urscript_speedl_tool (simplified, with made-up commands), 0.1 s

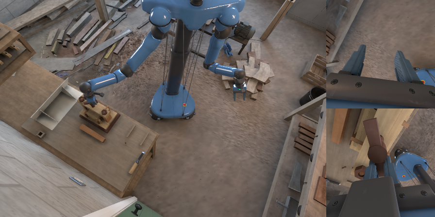R -455 1333 613, 0 100 0, -15 0 99, 18. L 680 1326 667, 26 84 -48, -93 35 11, 60. Base. Camera 2443, 5 92 39, 100 -5 0

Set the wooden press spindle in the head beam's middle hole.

right: speedl(in_tool([0.009, -0.005, 0.000, 0.00, 0.00, 0.00]), a=5)
right: rq_move(135)
left: speedl(in_tool([0.000, 0.000, 0.000, 0.00, 0.00, 0.00]), a=5)
left: rq_move(93)
set_base([-0.001, -0.002, -0.01])
